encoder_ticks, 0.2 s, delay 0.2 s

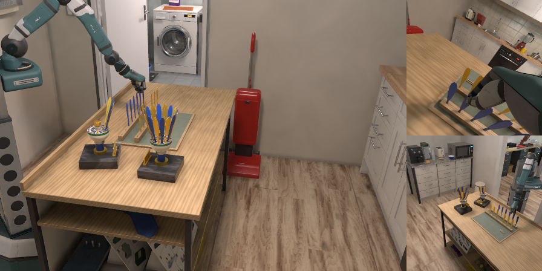R joints 27 41 112 -14 24, 588 -237 151, 20 17 -96, 70 -71 2, 0, tips 15 38 125, 17 51 125, 7 43 74. Torso joints 730. Base. Camera -400 -1989 882, 57 69 -45, 78 -62 3
2354,2515,3325,1889,2317,0,15,38,125,17,51,125,7,43,74,730,0,0,2048

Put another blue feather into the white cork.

2353,2490,3332,1907,2317,0,16,47,122,18,44,123,7,43,69,730,0,0,2048
